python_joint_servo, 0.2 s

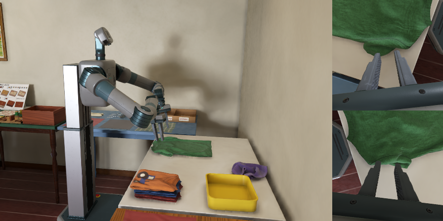R joints 64 31 -86 128 -126 95 25, 468 -80 884, 20 4 -98, 92 -35 17, 31. L joints 60 48 -82 133 54 -89 13, 470 199 884, 20 -3 -98, -92 -35 -18, 31. Torso joints 772. Base. Camera 701 -1810 1472, -11 97 -22, 99 12 2
right.servo_j([1.110, 0.533, -1.509, 2.236, -2.199, 1.650, 0.434])
right.gripper.move(0.031)
left.servo_j([1.044, 0.838, -1.424, 2.315, 0.944, -1.561, 0.219])
left.gripper.move(0.031)
torso.move(0.772)
base.move(0.000, 0.000, 0.000)

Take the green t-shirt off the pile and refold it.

right.servo_j([1.123, 0.539, -1.446, 2.148, -2.088, 1.668, 0.494])
right.gripper.move(0.034)
left.servo_j([1.069, 0.843, -1.371, 2.219, 1.072, -1.583, 0.275])
left.gripper.move(0.033)
